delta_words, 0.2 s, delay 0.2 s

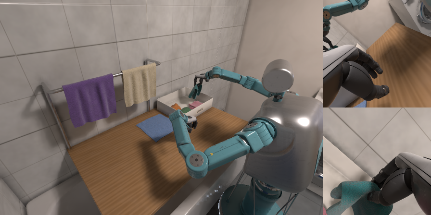R 292 551 1295, -22 94 25, -64 -33 70, 7, tips 11 29 125, 22 49 125, 4 53 126. L 189 660 821, 16 97 18, -67 24 -71, 28, tips 15 -25 124, 21 -68 125, 4 -69 125. Base. Camera 762, -1 51 86, 100 1 0

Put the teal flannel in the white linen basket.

R left 19 down 40 away 21 tipaway 2 cw 1 tipleft 3 close 6t505514497i499492497m500495497 L right 0t500500500i499499499m500500500 B500500500
